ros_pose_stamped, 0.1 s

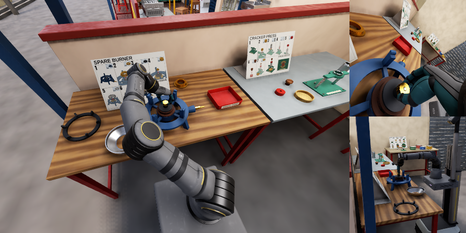R 516 49 962, 1 0 -100, -18 -98 0, 22, tips 13 21 105, 18 56 106, 4 54 105. Base. Camera 14 139 1456, 61 -17 -77, -27 -96 0
pose: {position: {x: 0.5160, y: 0.0491, z: 0.9617}, orientation: {x: 0.996, y: -0.089, z: 0.003, w: 0.001}}
gripper: {position: 0.0217}
thumb: {thumb_x: 0.0132, thumb_y: 0.0210, thumb_z: 0.1045}
index: {index_x: 0.0184, index_y: 0.0561, index_z: 0.1056}
middle: {middle_x: 0.0036, middle_y: 0.0544, middle_z: 0.1047}
base: {forward: 0.0000, left: 0.0000, turn_left: 0.000}

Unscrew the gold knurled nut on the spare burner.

pose: {position: {x: 0.5158, y: 0.0492, z: 0.9614}, orientation: {x: 0.999, y: 0.040, z: 0.003, w: 0.001}}
gripper: {position: 0.0064}
thumb: {thumb_x: 0.0153, thumb_y: 0.0475, thumb_z: 0.0945}
index: {index_x: 0.0171, index_y: 0.0371, index_z: 0.0986}
middle: {middle_x: 0.0035, middle_y: 0.0464, middle_z: 0.1018}
